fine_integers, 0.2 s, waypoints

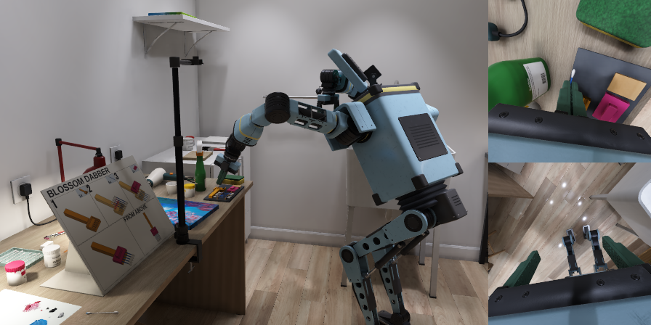R 363 43 298, 0 0 -100, 0 -100 0, 110. L 521 601 39, 34 25 -91, -73 -54 -42, 1. Base. Camera -957 1633 556, 76 -61 -23, -62 -78 -1
36319,4305,29757,-31405,8,10,11000,52077,60067,3881,-24464,12432,-2730,100,0,0,0

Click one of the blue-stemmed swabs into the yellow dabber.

36309,4299,29774,-31406,8,6,11000,52030,60031,3829,-24418,12521,-2792,40,-2,13,2
